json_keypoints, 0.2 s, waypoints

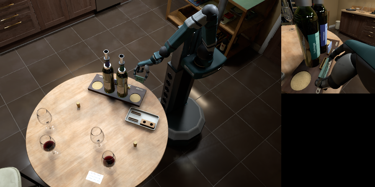R -27 -487 136, 37 -50 -79, -81 -59 -1, 37, tips 15 10 124, 15 80 126, 6 45 62. Base. Camera 858 -1103 1451, -47 34 -81, 53 85 4
{"arm": {"points": [-71.2, -427.0, 230.5, -3.8, -469.6, 136.4, -49.8, -503.5, 136.1], "thumb": [15.0, 10.0, 124.3], "index": [15.2, 79.8, 125.5], "middle": [6.3, 44.5, 62.4]}, "base": [0.0, 0.0, 0.000]}

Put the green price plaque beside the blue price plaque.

{"arm": {"points": [-70.6, -427.7, 230.9, -8.6, -473.4, 136.4, -42.8, -499.4, 136.3], "thumb": [15.9, 21.5, 123.5], "index": [16.2, 67.2, 124.3], "middle": [6.3, 44.0, 63.1]}, "base": [-34.3, 0.0, -0.002]}
